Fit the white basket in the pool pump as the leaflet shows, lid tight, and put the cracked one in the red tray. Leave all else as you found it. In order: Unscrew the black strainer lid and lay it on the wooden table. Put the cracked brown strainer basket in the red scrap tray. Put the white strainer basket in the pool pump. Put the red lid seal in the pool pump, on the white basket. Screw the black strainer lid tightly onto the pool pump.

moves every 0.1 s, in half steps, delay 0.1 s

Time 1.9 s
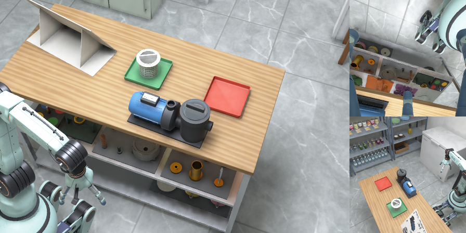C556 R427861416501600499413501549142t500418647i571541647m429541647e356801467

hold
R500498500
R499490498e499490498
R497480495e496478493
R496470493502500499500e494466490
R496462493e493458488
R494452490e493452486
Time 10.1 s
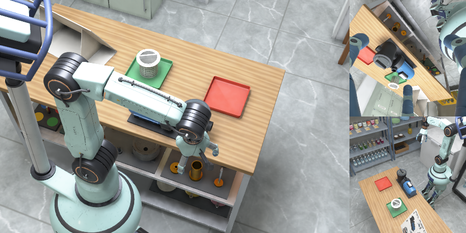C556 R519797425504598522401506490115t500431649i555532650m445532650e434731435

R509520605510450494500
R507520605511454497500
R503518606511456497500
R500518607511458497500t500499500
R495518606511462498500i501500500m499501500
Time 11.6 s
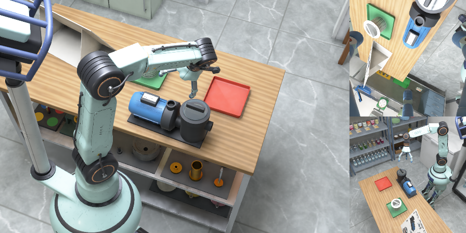C556 R511812510478590537449522417136t500424647i566538646m434538646e455732440

R469518602510488502500
R471518602510486502500
R471518602509486504500
R470518604509486504500
R471518602509488504500
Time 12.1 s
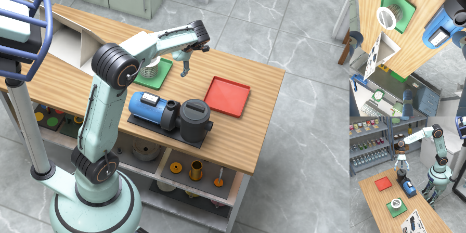C556 R502817538470587540460527412136t500424647i566538646m434538646e463737453

R471518602509488504500
R471518602509488504500
R472518598509488504500
R475516593509488504500
R479514575507490504500
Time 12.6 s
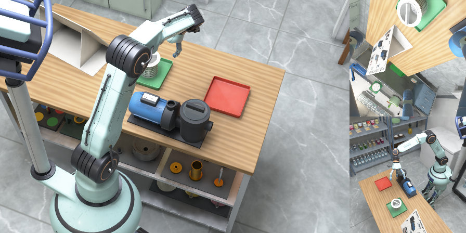C556 R493822566462583541471531410136t500424647i566538646m434538646e470747471

R485510554505494503500
R493504527
R500502508
R502500500502500500500
hold
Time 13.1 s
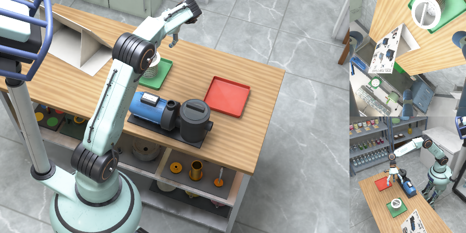C556 R489824578458581542475534409136t500424647i566538646m434538646e473754479

hold
R510506478497498497500
R520512453492494492500
R529518431489488487500
R537524416485486484500
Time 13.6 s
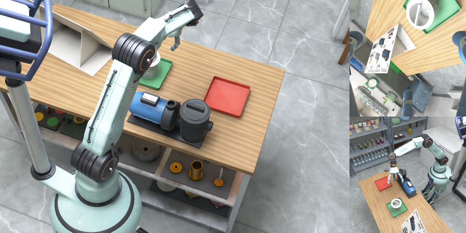C556 R491826573459583539478532408136t500424647i566538646m434538646e473752477

R541526409484486482500
R542526405484484482500
R542526405484484480500
R542528403484484480500
R539526407484484480500
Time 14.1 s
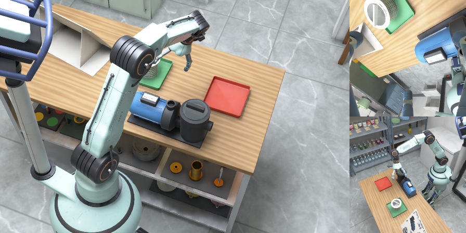C556 R504834545471594521497521402136t500424647i566538646m434538646e472746467

R542528405485484478500
R542528403485486478500
R542528403487486478500
R539526407489484479500
R536526414489486479500
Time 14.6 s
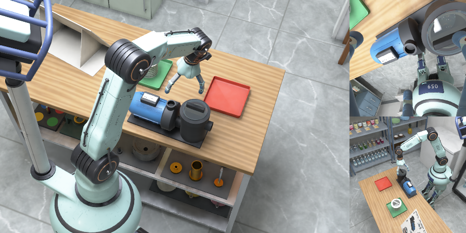C556 R516842519488599507514508401136t500424647i566538646m434538646e469741458

R530522429490488481500
R523514450493492486500
R512508474496496493500
hold
hold
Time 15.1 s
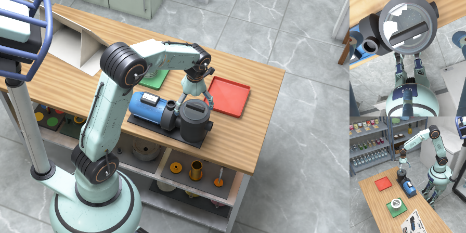C556 R522846504499600501522501402136t500424647i566538646m434538646e468739454

hold
R515500514
R526504527
R523522524
R513540515
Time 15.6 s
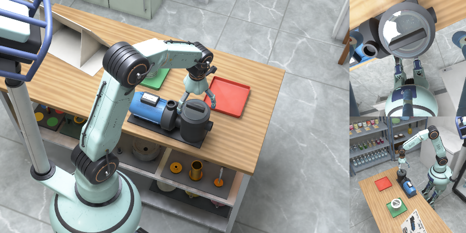C556 R525846507500600500522500402136t500424647i566538646m434538646e470740457

R505550505
R502554500
R500552500
R500552500
R498550500
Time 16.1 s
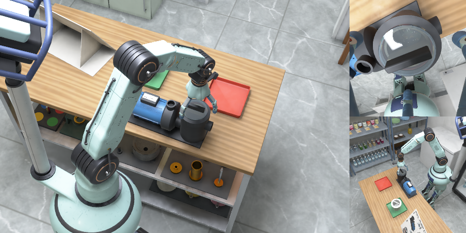C556 R527859509500600500522500402136t500424647i566538646m434538646e476745462

R498542500
R500522500
hold
hold
Rt500507500i494497500m505497500
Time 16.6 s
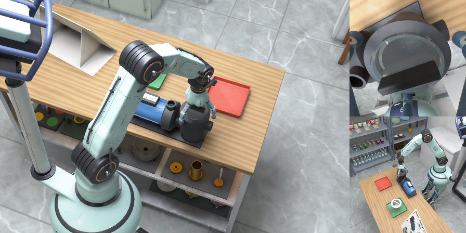C556 R527868509500600500522500402136t500424647i566538646m434538646e479748465

Rt500513500i489494500m511494500
Rm510494500
Rt500507500i490494500m510494500
R500500500t500502502i492495502m509494502
Rt500517503i473484501m527484501
R500500500t500532500i456475494m544474495
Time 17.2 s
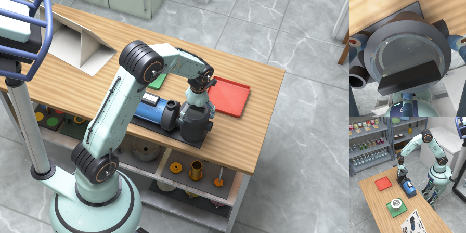C556 R527868509500600500522500402119t500432647i558534646m441534646e479748465

Rt500537498i452473491m548472492
hold
R500502502500492500500i452472491
R500502502500484500500t500535498
R500500500500472500500i454470491m549473491
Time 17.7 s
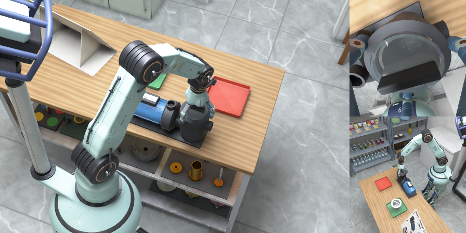C556 R527868509500600500527500404116t500434648i555535647m441531647e479748465

R498500500500460500500
R498502501500444500500i457468491m551476491
R498502501500430500500
R498500500500412500500
R498500500500400502500
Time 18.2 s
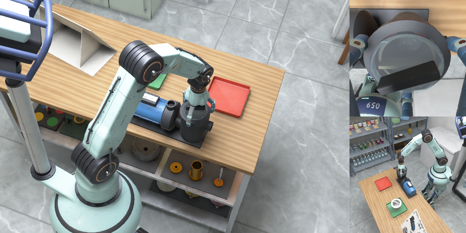C556 R527868509500600500568500426116t500434648i556533647m442533647e479748465

R500502500500398502500
R500502500502396500500
R500500500502398500500
R500502500500398502500
R500502500500398502500
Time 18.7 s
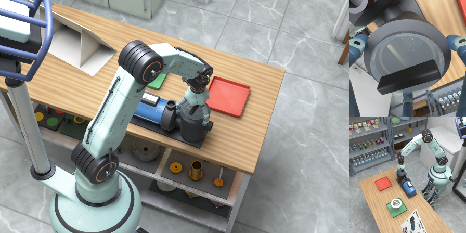C556 R527868509501600500599499514116t500433648i557533647m443533647e479748465

R500502500501396502500
R500502500501398502500
R500502500500400502500
R500502500500398502500i454469490m548473491
R500502500500396502500
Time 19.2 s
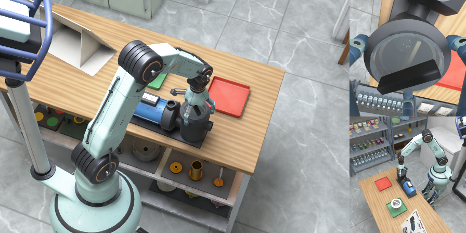C556 R527867510501600500543500590116t500433648i557533647m443533647e479748465

R500502500500398502500
R500502500500396502500
R500502498500398502500
R502502499500400502500
R502502500500398502500
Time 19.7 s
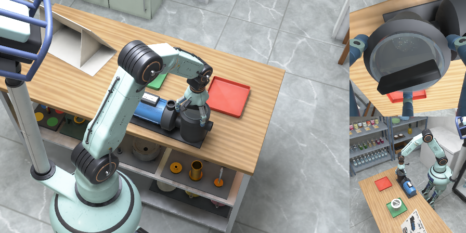C556 R527867510501600501450500586116t500433647i557532647m443533647e479748465

R502502500498396501500m547472491
R502502500498398501500
R502502500500398502500
R502502500500398502500
R502502500498402500500
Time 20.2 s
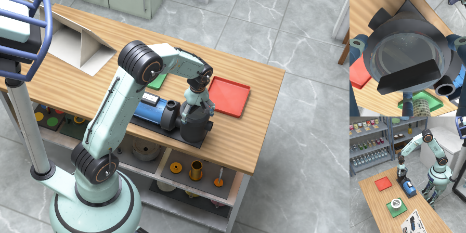C556 R527867509500600501400500506116t500433647i557532647m443533647e479748465

R502502500498420500500
R502502500500442502500
R504502501500470502500
R501502502498490500500
R501502502
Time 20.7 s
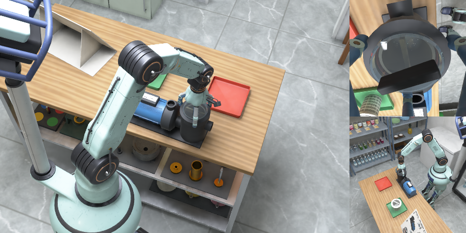C556 R527867509500600500412500453116t500433647i557532647m443533647e479748465

hold
R500500500500500500500
hold
hold
hold
Rt500531499i461474494m540476495
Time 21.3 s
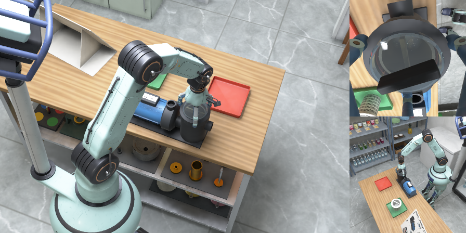C556 R527867509500600501412500453120t500431647i559533647m442533647e479747465

Rt500513501i483489501m517490501
Rt500499500i501500500m499500500
Rt500497500i502501500m498501500
Rt500496500i504502500m496502500
Rt500495500i505503500m495503500
Rt500497500i505504500
Rt500499500i501502500
R500500500500502500500
R500502500498520500500t500501500
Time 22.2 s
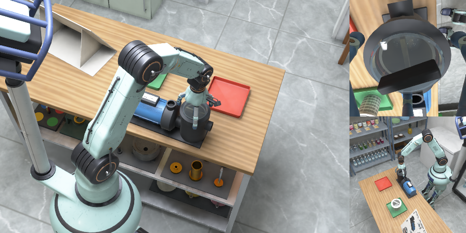C556 R527867509500600501412500453131t500426647i564537647m437536647e479747465

R500502502498542500500
R500502502500566500500
R500500500500588500500
R500500500500600500500
R500500500498598500500
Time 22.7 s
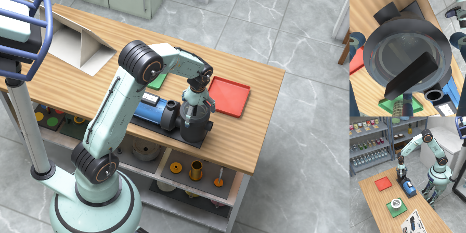C556 R527867509500600500400500500130t500427647i563537647m437536647e479748465

R500500500498598500500
R500500500500600500500
R500500500500600500500
R500500500498598500500
R500500500498600500500
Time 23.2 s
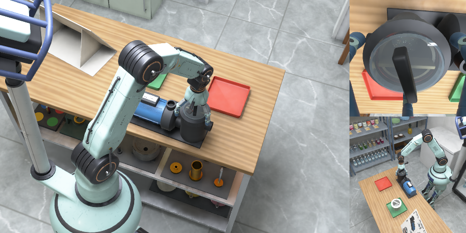C556 R527867509500600500442500581130t500427647i563537647m437536647e479748465

R500500500500598500500
R500500500500600500500
R500500500498600500500
R500500500498598500500
R500500500500598498500
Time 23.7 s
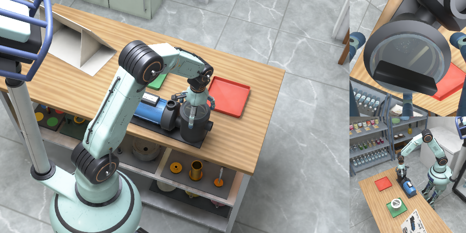C556 R527867509500600500542500591130t500427647i563537647m437536647e479748465

R500500500500598498500
R500500500500600500500
R500500500500598500500
R500500500498600500500
R500500500498600500500
